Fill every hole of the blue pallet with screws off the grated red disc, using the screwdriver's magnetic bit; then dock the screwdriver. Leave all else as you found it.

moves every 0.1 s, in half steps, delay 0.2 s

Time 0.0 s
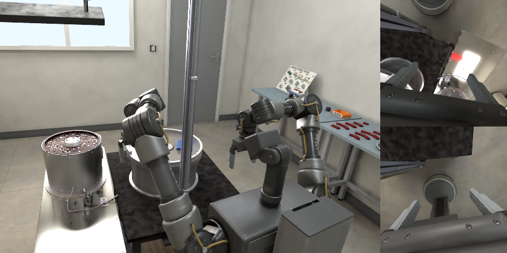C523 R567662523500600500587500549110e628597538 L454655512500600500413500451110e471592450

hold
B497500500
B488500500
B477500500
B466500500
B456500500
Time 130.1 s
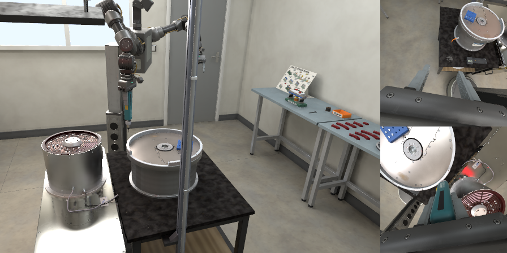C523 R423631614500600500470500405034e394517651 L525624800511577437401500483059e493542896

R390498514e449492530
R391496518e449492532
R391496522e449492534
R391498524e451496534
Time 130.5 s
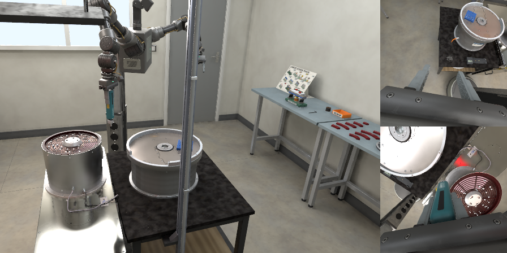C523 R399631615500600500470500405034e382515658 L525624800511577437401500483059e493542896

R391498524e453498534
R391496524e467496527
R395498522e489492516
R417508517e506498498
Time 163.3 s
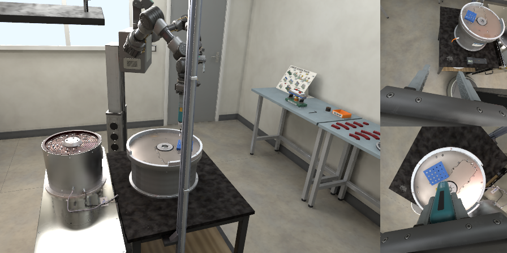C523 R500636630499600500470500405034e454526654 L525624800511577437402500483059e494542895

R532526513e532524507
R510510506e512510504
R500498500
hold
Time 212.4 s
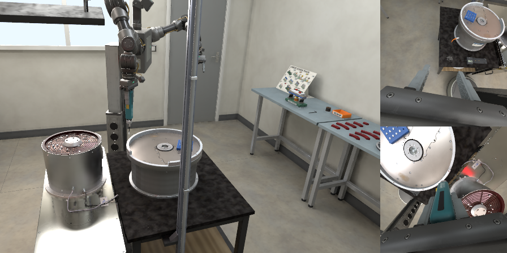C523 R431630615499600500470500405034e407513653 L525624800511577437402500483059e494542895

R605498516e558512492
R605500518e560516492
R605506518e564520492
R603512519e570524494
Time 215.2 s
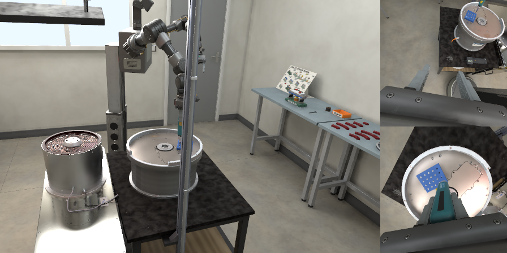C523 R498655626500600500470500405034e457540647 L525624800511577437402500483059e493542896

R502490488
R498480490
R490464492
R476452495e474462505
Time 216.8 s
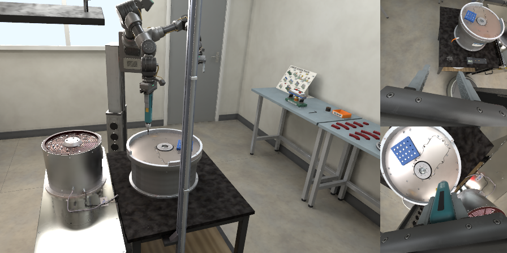C523 R451631609500600500470500405034e419518648 L525624800511577437402500483059e494542896

R395496474e456498503
R397496473e458500503
R397496473498500500500e458504501
R395498474e460506501
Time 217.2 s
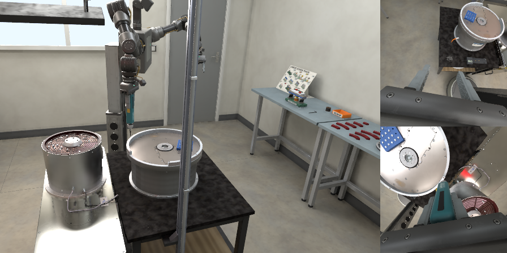C523 R428631603500600500470500405034e408518648 L525624799511577437401500483059e493542896

R395498472
R395498474
R395498474
R395498474
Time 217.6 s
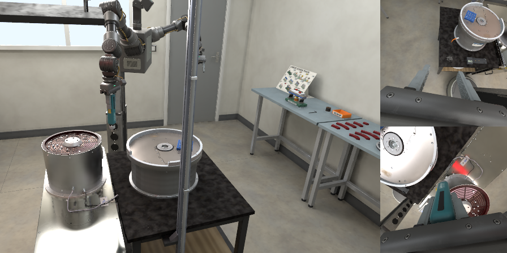C523 R406631596501600500470500405034e399519648 L525624800511577437402500483059e494542896

R395498474
R397496473
R395496474
R397498473
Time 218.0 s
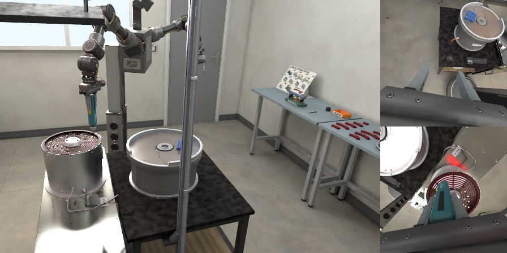C523 R383631590501600500470500405034e390524647 L525624800511577437402500483059e494542896

R397498473
R401498473
R421508479
R445514486
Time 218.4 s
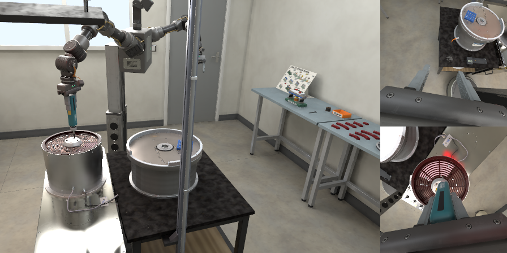C523 R360631584501600500470500405034e380533645 L525624800511577437402500483059e494542896

R474510493
hold
hold
hold
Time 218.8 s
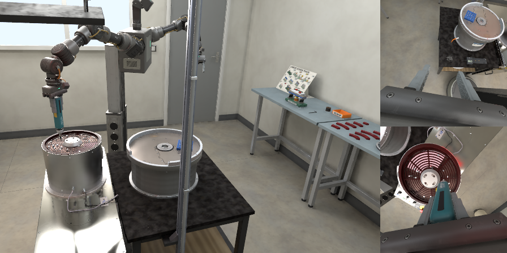C523 R347634580501600500470500405034e375543644 L524623799511577437402500483059e493542896

hold
R498498502
R498506502
R500522504
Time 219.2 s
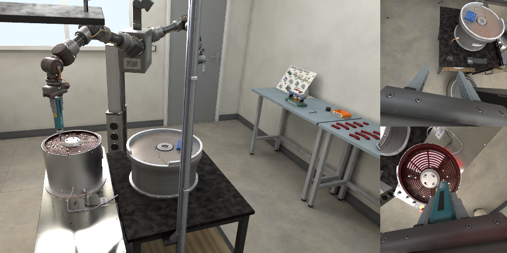C523 R348634580500600500470500405034e375543644 L525624800511577437402500483059e494542895

R502530506
R502528504
R500520502
R500512502
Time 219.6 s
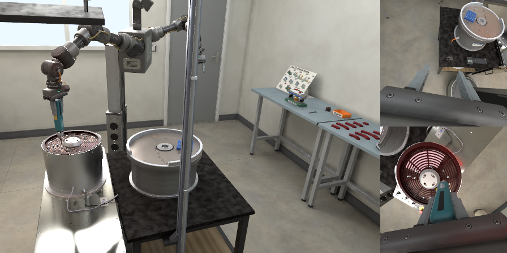C523 R348638581500600500470500405034e374545643 L525624800511577437402500483059e494542895

hold
R498494502
R500478502
R500458502
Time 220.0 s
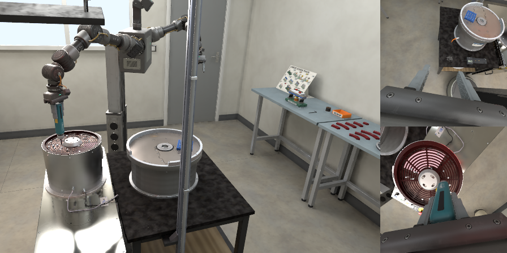C523 R348642581500600500470500405034e374547643 L525624799511577437402500483059e494542895

R520448507
R551450516
R579462523e544430513
R597480529
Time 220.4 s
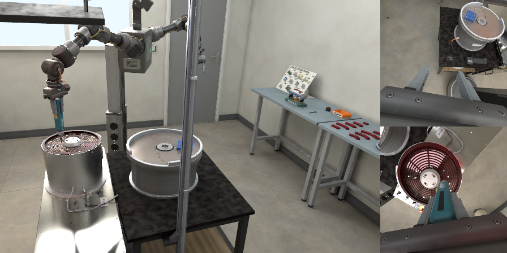C523 R349635581500600500470500405034e375541644 L524624799511577437402500483059e494542895

R605494530
R605500528
R601498529
R601498529
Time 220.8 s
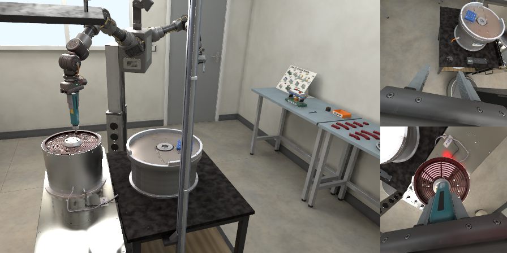C523 R369630587500600499470499405034e385528647 L525624800511577437402500483059e494542895

R601496531
R601496531
R603498531
R603498529e544484503
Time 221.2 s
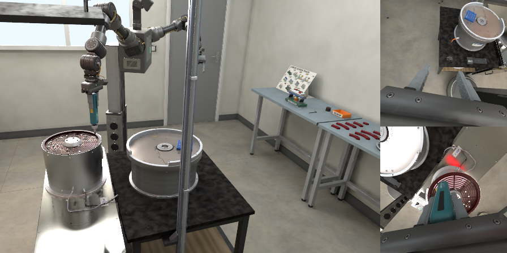C523 R390630593500600499470499405034e393521649 L525624799511577437402500483059e494542895

R603498529
R601498529
R603496531
R603496531
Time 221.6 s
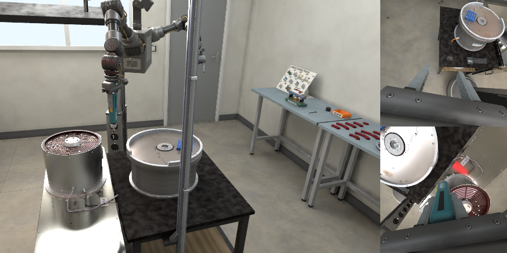C523 R413630600500600499470499405034e403517650 L525624800511577437402500483059e493542895

R603498531
R601498529e550502498
R603498531e556502498
R603498531e554506498
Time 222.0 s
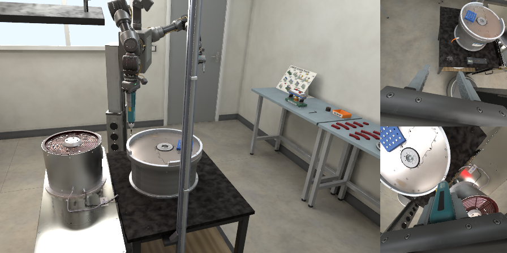C523 R435630606500600499470499405034e411516649 L525624800511577437402500483059e494542895

R601498529e554510498
R601498529e558512498
R601502531e562516498
R601510531e566520500
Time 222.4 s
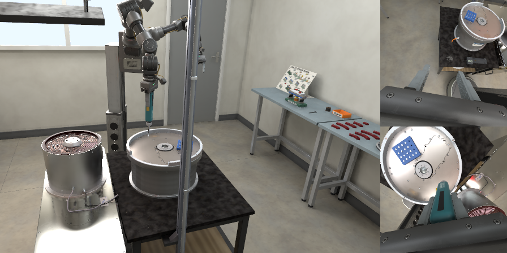C523 R457630612500600499470499405034e424517649 L525624800511577437402500483059e493542895

R599518529e570526502
R599524527e574530503
R595530527e574534505
R595532527e576538507
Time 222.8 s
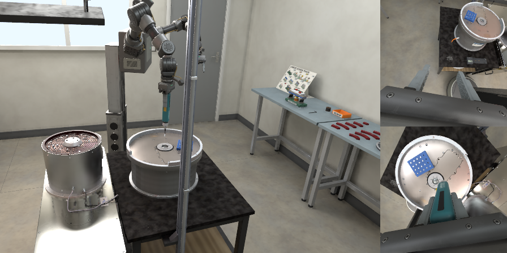C523 R479633619500600500470499405034e439522650 L525624800511577437402500483059e493542895

R581534523e568538510
R559534518
R530526509
R510510502
